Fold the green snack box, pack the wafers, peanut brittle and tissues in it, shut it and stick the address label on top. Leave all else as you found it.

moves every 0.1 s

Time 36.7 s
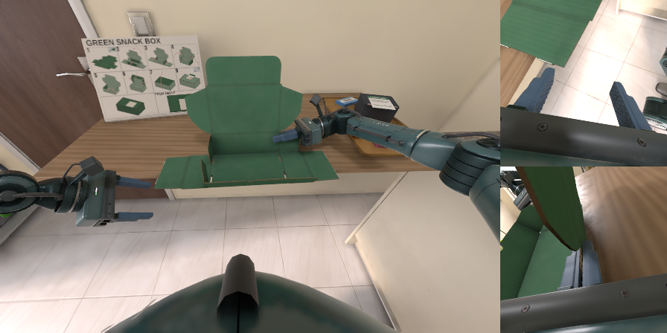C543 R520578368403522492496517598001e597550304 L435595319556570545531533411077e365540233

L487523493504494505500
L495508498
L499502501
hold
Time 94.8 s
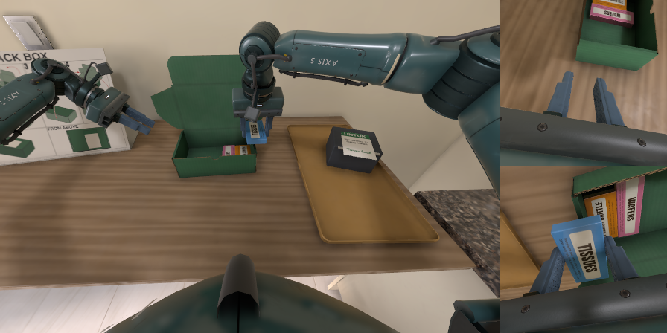C543 R505567357498597526400500493051e573517310 L429567365575566508506505400028e387544286

R463492492 L494458507498498512500
R455493492500499500500 L495451508497498514500
R456496494 L499456507496498514500
R456500495500499500500 L513463508497498514500
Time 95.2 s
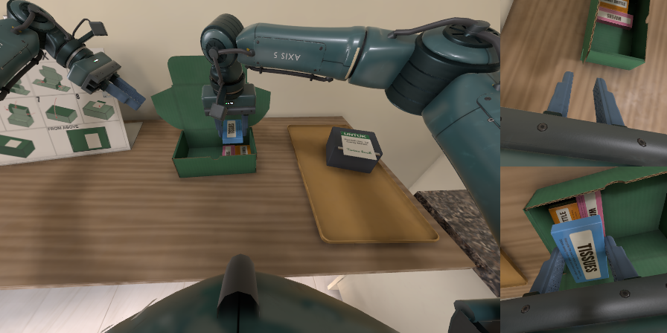C543 R487564354498597525400500491051e557516312 L427548368561579507509502400028e395529293

R456501496 L524472508498498513500
R459502497 L518486505
R464503498500499500500 L507496502500500502500
R476506499
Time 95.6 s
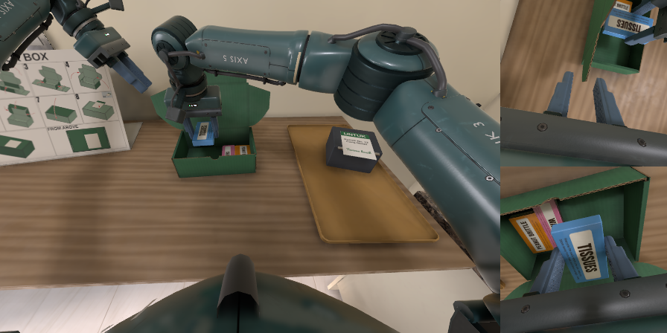C543 R469565352498597525400501490051e539518310 L434540370551586506510501401028e403522297

R489508500
R497506501
L500500500
hold
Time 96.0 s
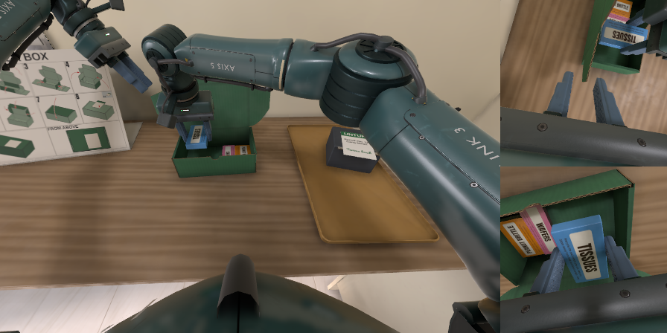C543 R466568352498597525401500490051e536519309 L434540370551586506510502401028e403522297

hold
R501517501
R501535502
R501540502
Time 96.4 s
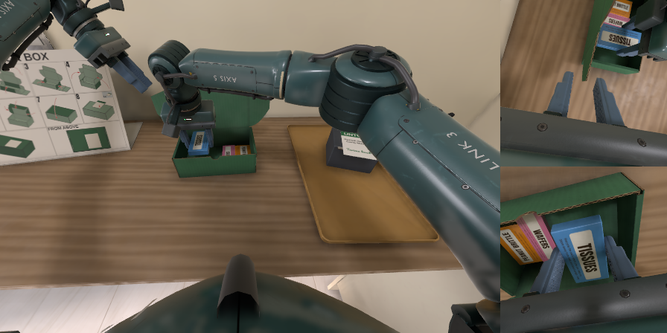C543 R466575353498597525401500490051e536523311 L434540370551586506510502401028e403522297

R501535501
R500526499
R500517499500500501511
R500508500
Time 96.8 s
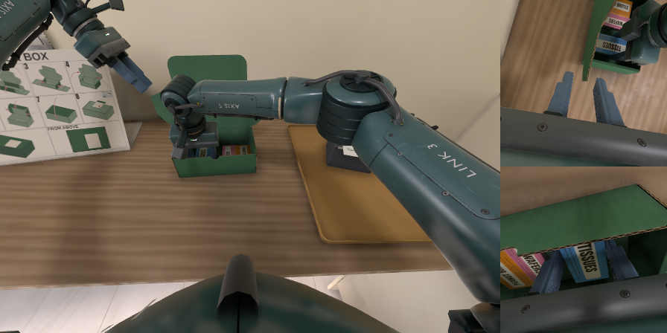C543 R466587353497597525401500490055e537529312 L434540370551586506510502401028e403522297

hold
hold
hold
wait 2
R500478500
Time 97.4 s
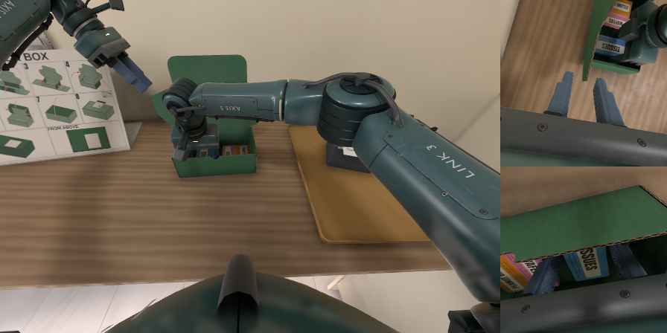C543 R467587353497597525401500490062e537529312 L434540370551586506510502401028e403522297

R500456500
R502449500500501500500
R506454500499502500466
R519467500498505501500
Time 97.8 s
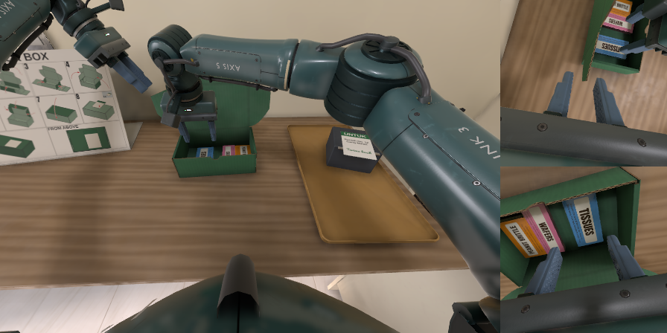C543 R469566353497597525400499492055e538519310 L434540370551586506510502401028e403522297

R533479500496508503500
R544487500494510505500
R548491499494512505500e549494502
R548492499493514505500
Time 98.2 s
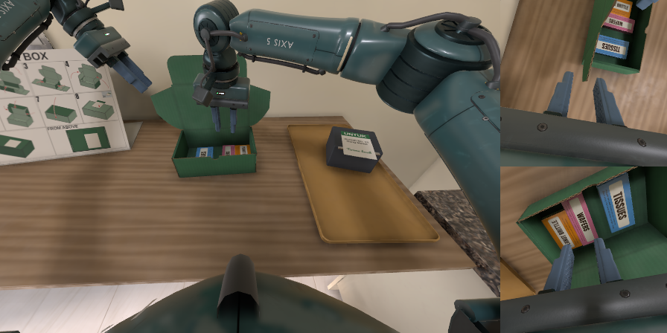C543 R488560353494598518401492509028e556515311 L434540370551586506510501401028e403522297

R546492500493514506500
R538493501493514506500
R528493502492515506500
R520493503492515506500
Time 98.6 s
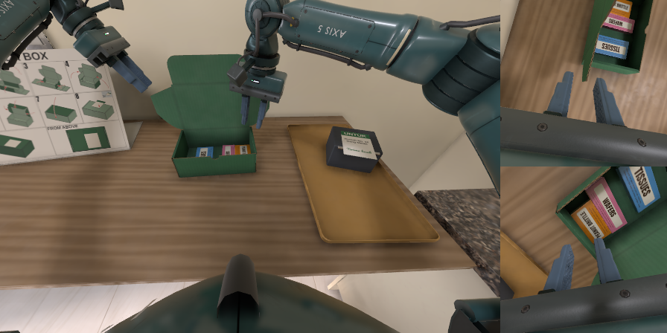C543 R503556353487599509407484533028e572516310 L434540370551586506510502401028e404522297

R518493504492515506500
R516493504492515506500
R515493504492515506500
R516493504492515506500
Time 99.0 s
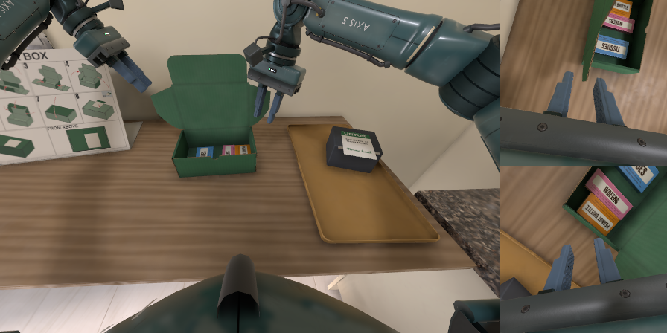C543 R511553355478598501419481555028e578517309 L434540370551586506510502401028e404522297

R516493504493515506500
R515493504493515506500
R515493504492515506500
R515493505492515506500
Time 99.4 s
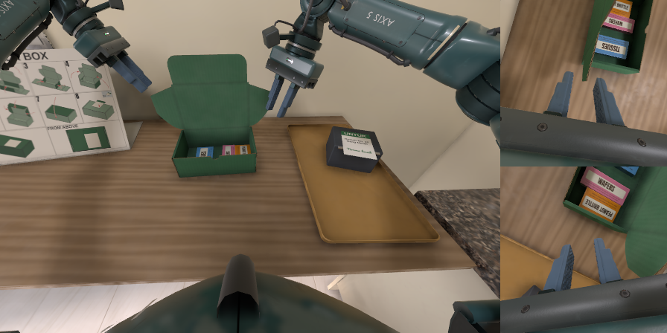C543 R518550356468595496436482574028e584519307 L434540370551586506510502401028e403522297

R513494506493515506500
R510494509493515506500
R507495513493515506500
R503496517492515507500
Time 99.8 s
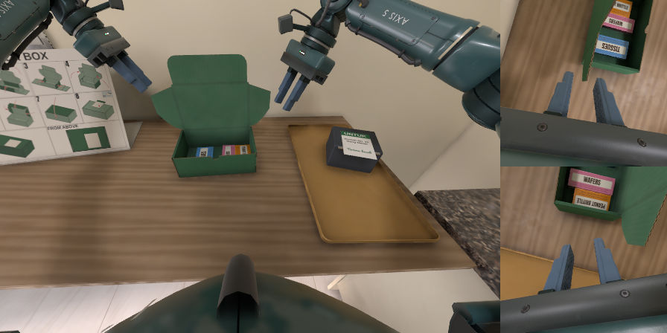C543 R522548361458590494456486589028e587520307 L434540370551586506510502401028e403522297

R500496521492515507500
R496497525493515506500
R493498529493515506500
R492498531493516506500
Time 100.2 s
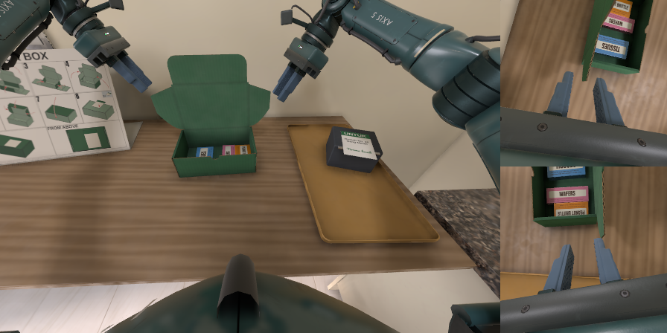C543 R520546373447585494480494598028e579521310 L434540370551586506510502401028e403522297

R492498529493514506500
R495499517496509504500
R498500506
hold
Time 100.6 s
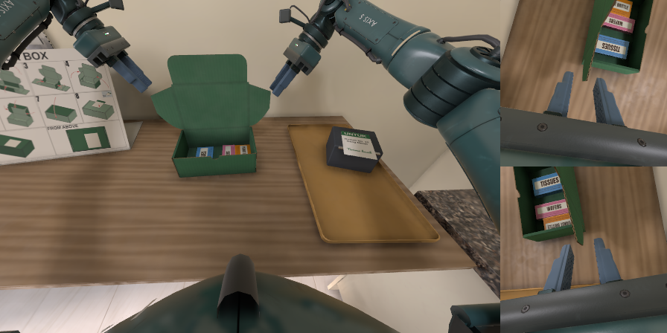C543 R518546379443582496491498600028e570522312 L434540370551586506510502401028e403522297

hold
R503501488502500496472 L504507500499500500486
R506502476503501493500e540494489 L508514499
R509503471503501492500 L510517498
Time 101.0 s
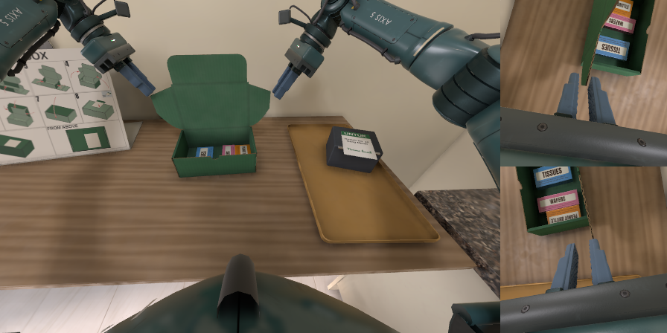C543 R520547372448586499491496600012e579521310 L436544370551586506510501400014e402524297

R504505467503501490500 L509517499
R498509464505501487500 L508516500500500500486
R486513470506502486500 L506511500
R472516482506502485500
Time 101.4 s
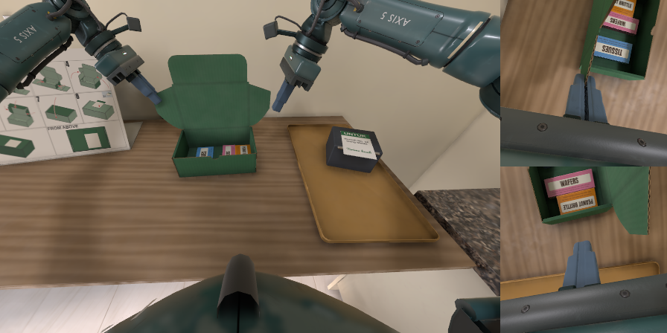C543 R516551359466594507493490599000e589517305 L439549370551586506510501401001e400528297

R463519489505501484500
R460519493505502484500 L500503501500500500500
R464524495506502485500
R469531497506501486500
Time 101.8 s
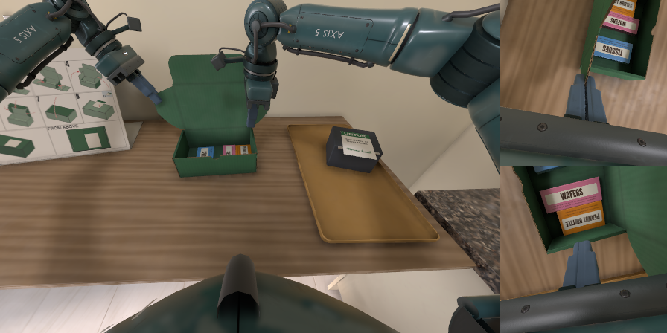C543 R500561356490598516492483598000e572513309 L439549370551586506510501401001e400528296

R480538501504501490500
R492543505502501494500
R499542506501501497500e492514505
R500536505501500499500 L500503501
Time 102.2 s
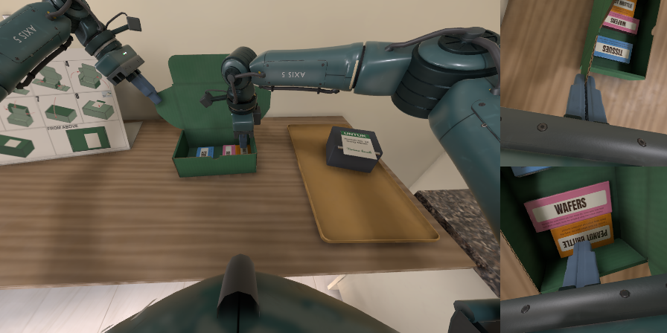C543 R496579358499598519492481598000e562517312 L439549370551586506510501401001e400528296

R500525503
R500516501
R500508501
hold
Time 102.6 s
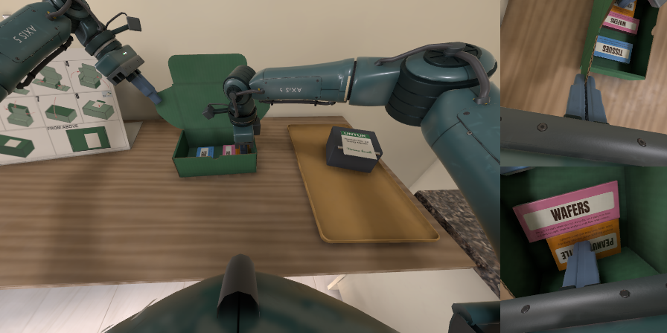C543 R496585359499598520492480598000e562521313 L439549370551586506510501401001e400528296

hold
hold
R500502500
R500503500
R500504500
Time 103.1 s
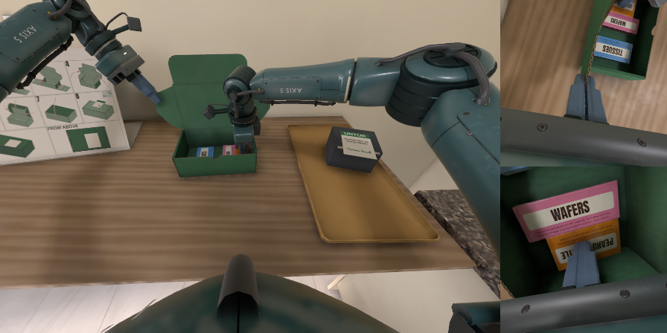C543 R496585359498598520492480598000e562521313 L439549370551586506510501401001e400528296

hold
R497503500
R494503500
R492503499
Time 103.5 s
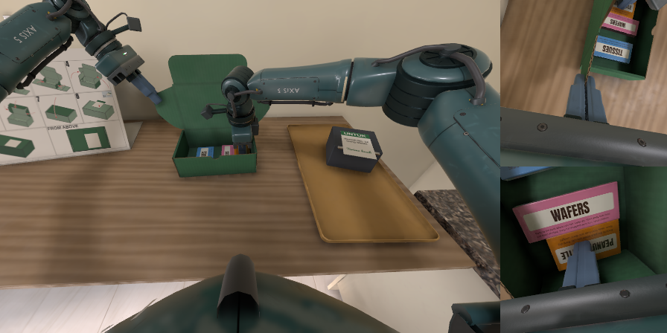C543 R495585359499598520492480598000e561521313 L439549370551586506510501401001e400528296

R493503499
R492503499
R492502499
R494502500
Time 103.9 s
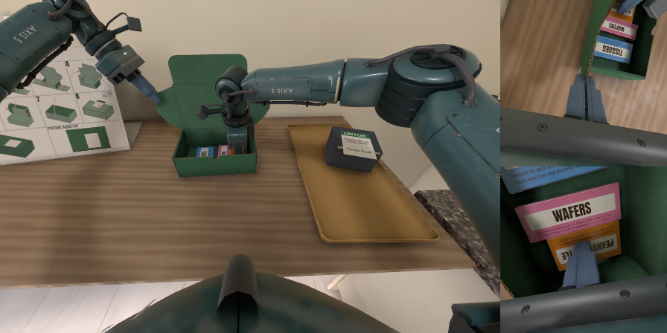C543 R492585358499598520492480598000e558521313 L439549370551586506510501401001e400528296

hold
hold
R500481498500500500528
R501461495499500501500
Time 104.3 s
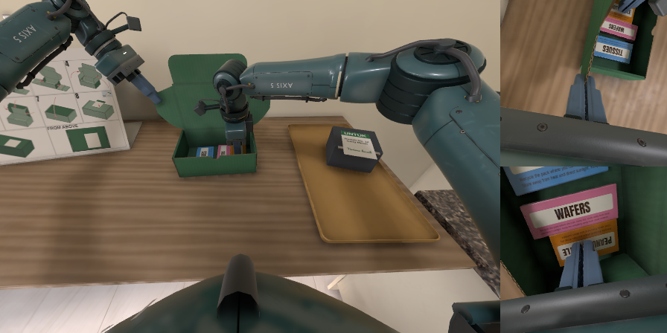C543 R492579358498598519492481598007e558520313 L439549370551586506510501401001e400527296

R506452494499500503500
R512455494498499505500
R522461498496499509500
R530468502495499512500
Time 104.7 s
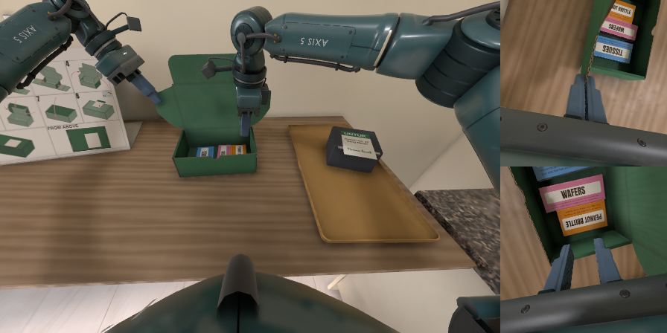C543 R499561356487598515493484598028e567513310 L439549370551586506510501401001e400528296

R536474505495499513500
R538479507494498514500
R539482509494498514500
R536483512494498515500
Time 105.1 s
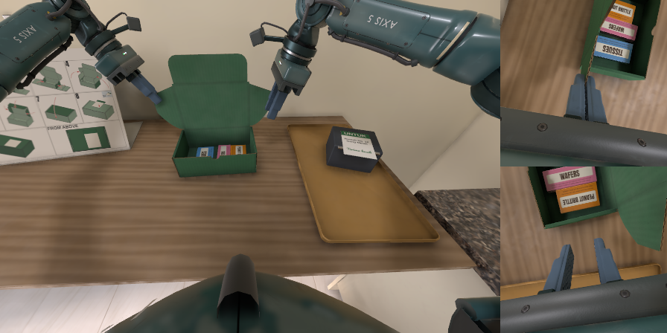C543 R516551359466594507493490599028e586516306 L439549370551586506510501401001e400528296

R524486522494498515500
R511489532494499514500
R499493535495499512500
R493495534496499510500
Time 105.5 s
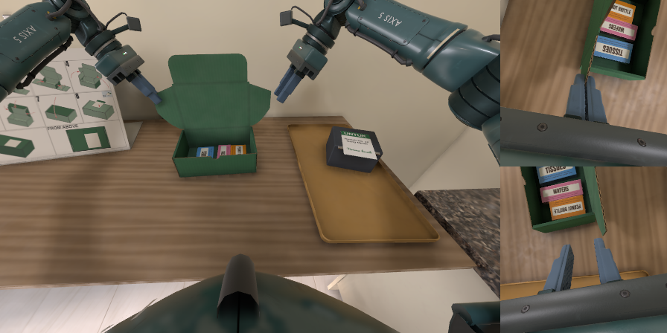C543 R520547372448585499492497600028e584521308 L439549370551586506510501401001e400528296

R492497529497499508500
R495499517
R498500506
hold
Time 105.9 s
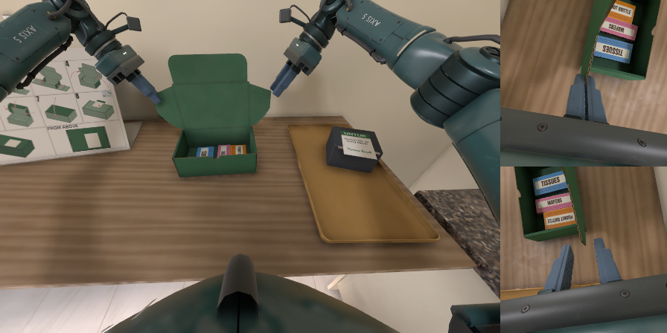C543 R518546378443582497491498600028e572522312 L439549370551586506510501401001e400528296

hold
R494512501500501500486
R487524500
R486524500499500501500
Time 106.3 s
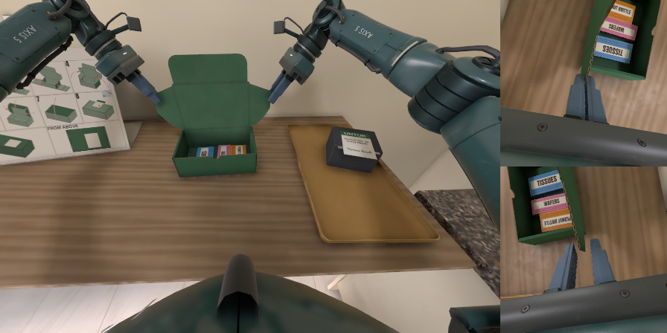C543 R515552378443582497492498600015e573524312 L439549370551586506510501401001e400528296

R489516500
R493509500
hold
hold
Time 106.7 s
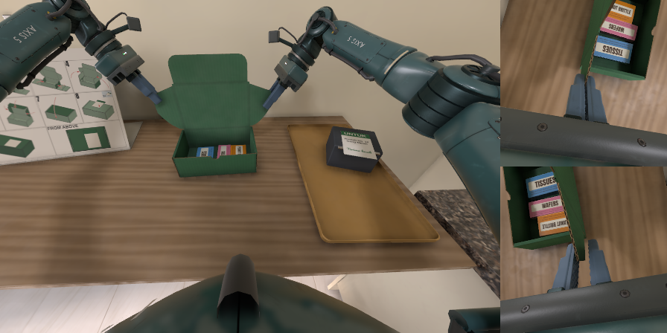C543 R513555378442582496492499600014e573527313 L439549370551586506510501401001e400528296

R500500501500500500486
hold
R500500500
hold
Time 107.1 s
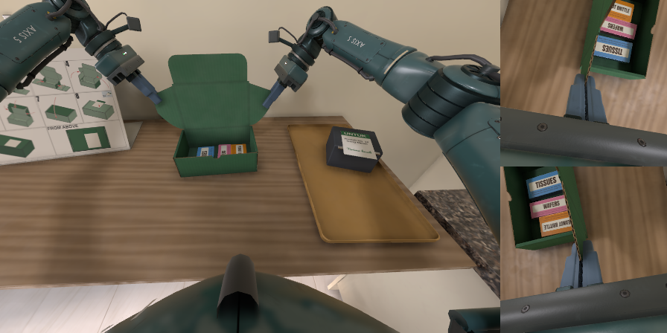C543 R513555378442582496492499600001e573527313 L439549370551586506510501401001e400528296

hold
hold
R500501500500502500500 L500503500500499500500
R500501497501508500500 L501503497500492500500
R500501494502515500500e532496491 L501503494501485500500
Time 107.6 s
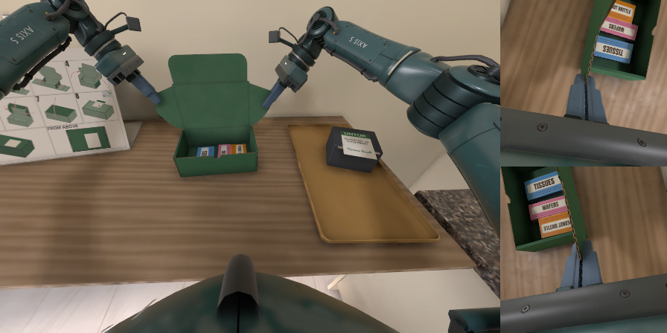C543 R513556377442582500497498600001e576527312 L439549369550586509515502401001e398528295

R500501492502518500500e533494489 L502503493501482500500
R499501492501518500500e527495489 L502503493501482500500
R499502492501518500500e523494489 L503503493501482499500
R498502492502518500500e519490489 L504504492501481499500
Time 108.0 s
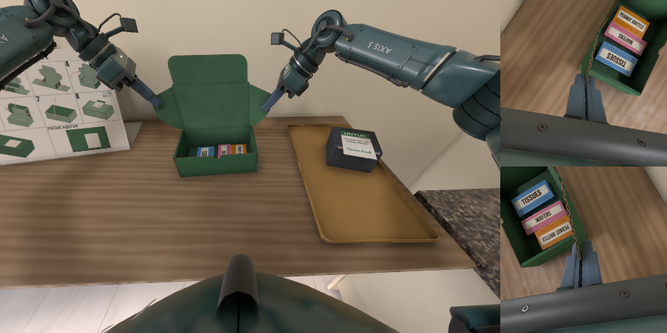C543 R512556374444581518525496597001e589525307 L440549366546585525541504409001e388530287

R497502492502518500500e515490490 L504504493501481499500
R497502492501518501500e511490492 L504504494501482499500
R496502493501518501500 L505504494502482499500
R496503493501518501500 L505504494502482499500
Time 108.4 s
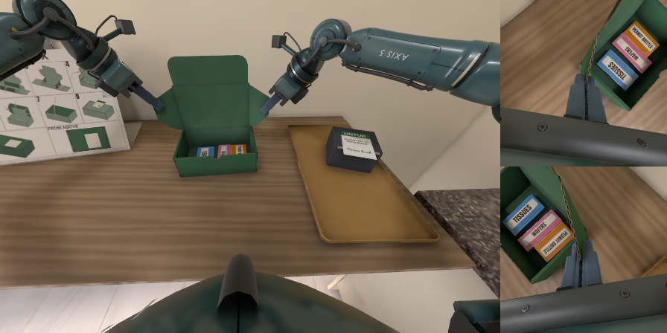C543 R511556370449579535550494586001e595520303 L442550363538583540564507424001e383530281

R496503493501518501500 L505504494501482498500
R495503493501518501500 L505504495501482498500
R495503494501517501500 L505504495502482498500
R495504495501517501500 L506505496502482498500
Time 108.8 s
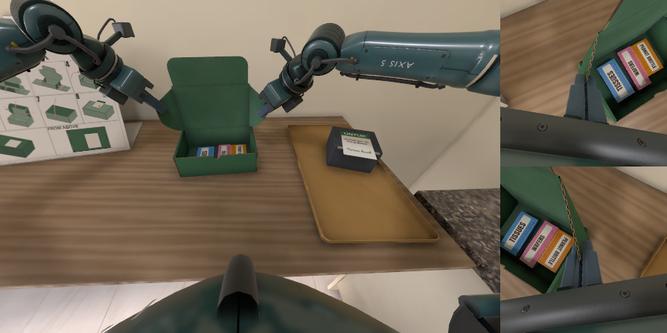C543 R509556367459576550572493569001e595515301 L444550360528581552583507444001e381529278

R494504495501518502500 L506505496502481498500
R494504495501518502500 L506505496502482498500
R494504495501518502500 L506505496502482498500
R494504496501518502500e482489504 L506505497502482497500
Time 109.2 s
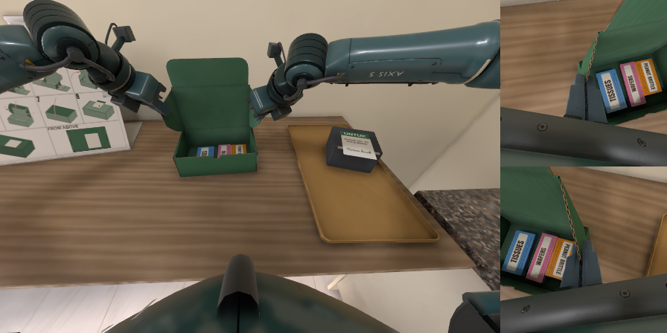C543 R506557365471572563588494547001e591510301 L447551357514577562595507469001e382528279

R494504497502518503500 L506505497503482497500
R494504497502517503500 L506505498503482497500
R493504497502517503500 L506505498503482497500
R493504498503518504500 L506505498503483496500e511496511
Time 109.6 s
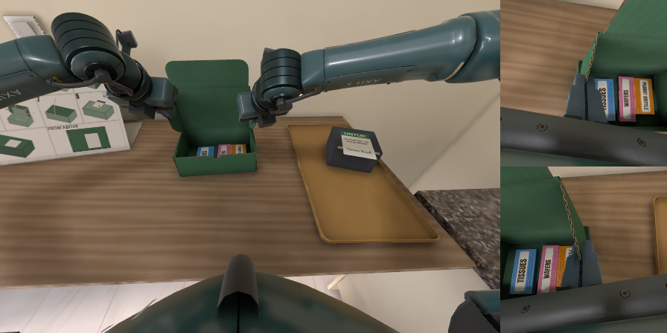C543 R503558363485567572598498522001e582507304 L450552356500573568600503496001e385527283

R493504498503517504500 L506506498504483496500e511496511
R494505497505516504500 L506507497505483497500e512497512
R496508496509513504500 L504509495509487498500
R498510495513508503500 L502512493513492499500
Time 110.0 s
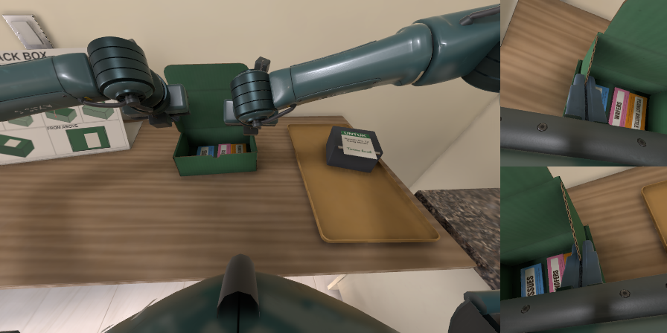C543 R501559361499559581600504499001e572507306 L453553354487565575598498519001e390526287

R500512495515503502500e488504505 L500514492515497500500
R502512495515499500500 L499515492516500502500
R503512496515496499500 L498515492515503504500
R503512496514495498500 L497514493513505505500
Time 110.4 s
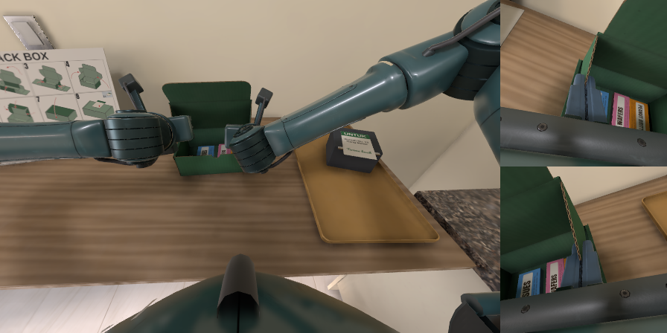C543 R501565359497536593600505501001e569510309 L454559350486542590598496517001e387532286

R502507498508497498500 L498509495507503503500
R500503499
hold
hold
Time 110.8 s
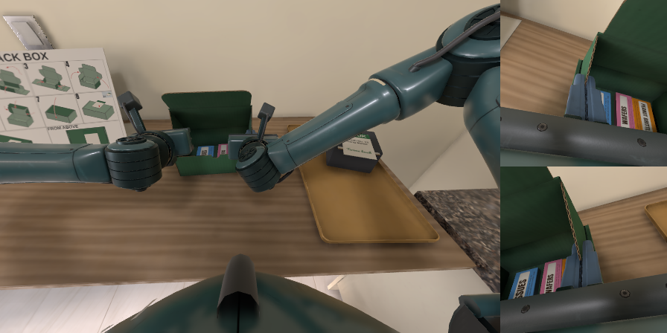C543 R501566358495528596600504504001e568512309 L453561349488535593599497514001e386534285

L499502500498500500517
hold
hold
hold
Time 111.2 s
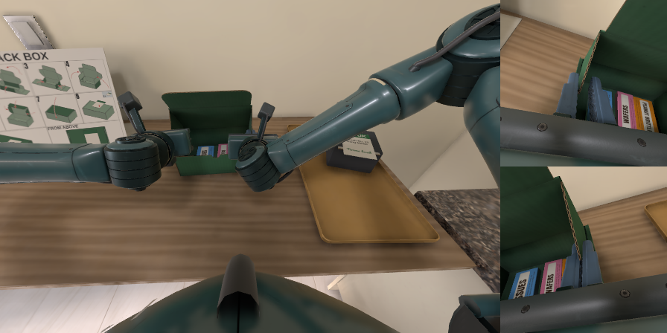C543 R501566358495528596600504504001e568512309 L453561349488536592599498514018e386534285

L501499499499500500500
L501497491492500499500
L502495484485500498500
L501495483484500499500
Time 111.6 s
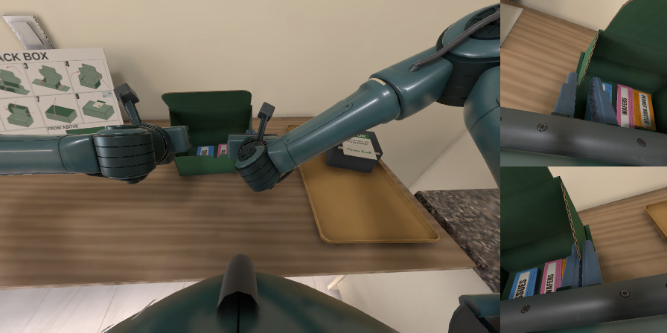C543 R501566358495528596600504504001e568512309 L453560345488547588599498514018e386532284

L498496485486502500500
L491498488489507503500
L484499491491511505500
L480499493491513506500
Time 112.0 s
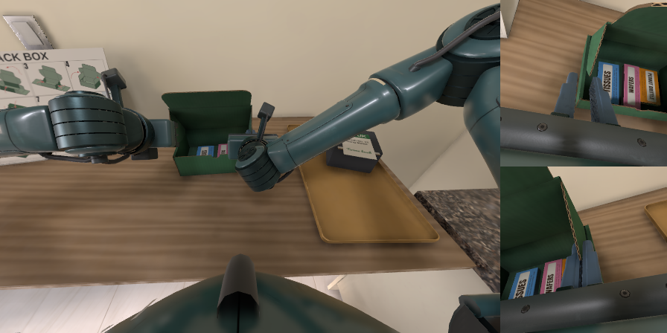C543 R501566358495528596600504504001e568512309 L450559340494561579600504505018e380529277

L480498493492515507500
L481496494492516507500
L484494495492515507540
L488490497492515508540e493495484
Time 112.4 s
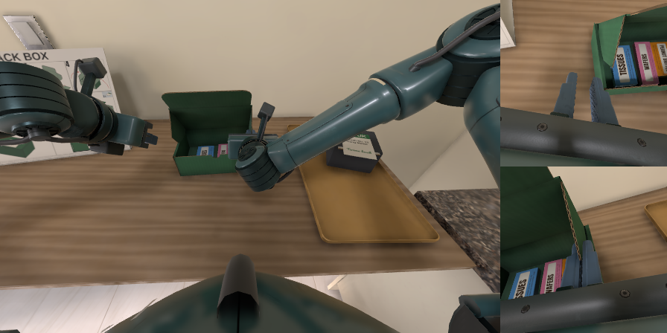C543 R501566358495528596600504504001e568512310 L441557337504571571597514481023e373530264

L492487500492515508540e499491493
L497482502491515507538
L500480502491516507500
L502478503492516508500
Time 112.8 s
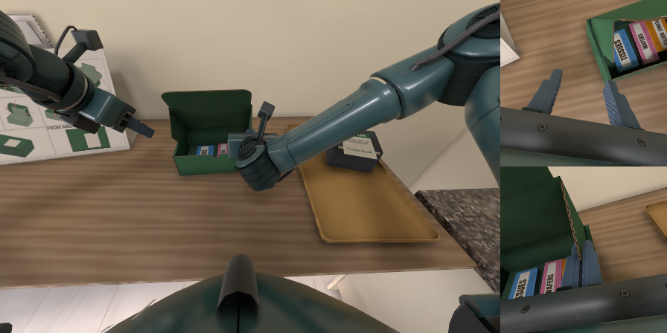C543 R501566358495528596600504504001e568512309 L439549337511580559588520457059e373525264

L502477504492515508500
L502478504492515507500
L502478504492515507500
L503478504492515508500
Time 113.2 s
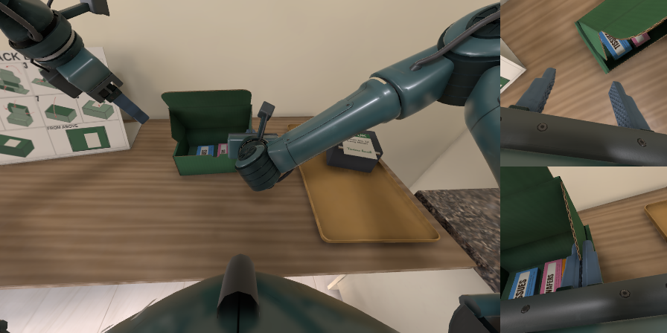C543 R501566358495528596600504504001e568512309 L440539339513588546573523435070e378520270

L504479505492515508500
L506482508492515507500
L509485511492515507500
L514491515492515508500
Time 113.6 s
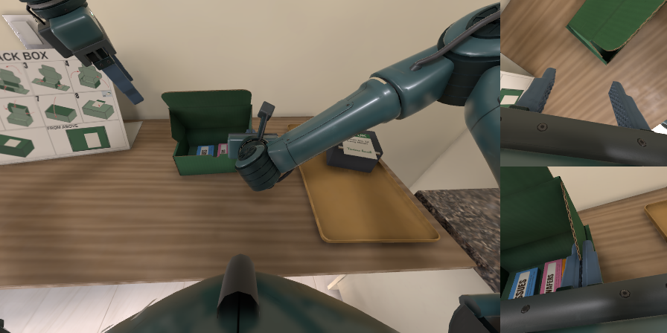C543 R501566358495528596600504504001e568512309 L443531342512594531553521418070e387513279

L519496519492515508500
L522500522492515507500
L524501523493515507500
L524502524493515507500e544487523
